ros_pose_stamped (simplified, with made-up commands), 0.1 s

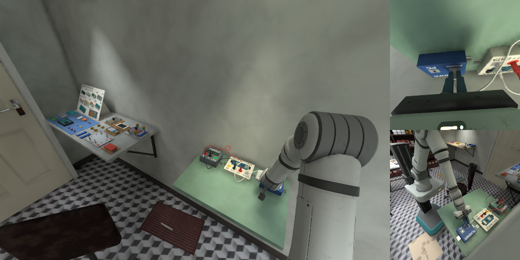R 637 -38 56, 68 -20 -71, 28 96 0, 7. Base. Camera 8 190 696, 82 23 -53, 28 -96 1
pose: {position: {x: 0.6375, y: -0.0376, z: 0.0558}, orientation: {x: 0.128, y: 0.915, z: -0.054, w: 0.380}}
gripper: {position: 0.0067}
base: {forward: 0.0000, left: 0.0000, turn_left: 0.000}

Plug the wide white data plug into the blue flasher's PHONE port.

pose: {position: {x: 0.6380, y: -0.0376, z: 0.0578}, orientation: {x: 0.129, y: 0.914, z: -0.054, w: 0.382}}
gripper: {position: 0.0000}
base: {forward: -0.0002, left: 0.0000, turn_left: 0.000}
